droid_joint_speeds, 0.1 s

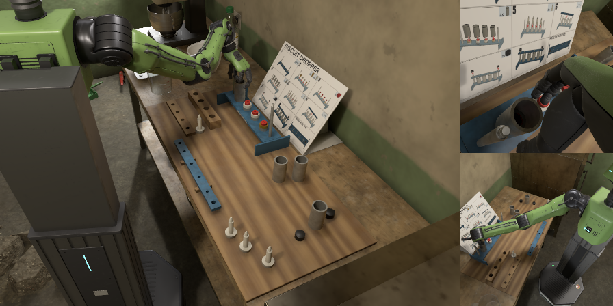R joints 38 36 57 -107 106, 495 -543 164, 12 10 -99, -65 -75 -16, 62, tips 15 8 124, 24 86 126, 7 86 125, -10 41 66. Torso joints 887. Base. Camera -852 -383 969, 74 -7 -66, -9 -100 0

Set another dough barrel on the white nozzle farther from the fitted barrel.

[-0.05, 0.06, 0.61, -0.36, -0.43, 0.35, 0.000, 0.000, 0.000, 0.000, 0.000, 0.000, 0.000, 0.000, 0.000, 0.000, 0.000, 0.000, 0.000, 0.000, 0.000, 0.00]
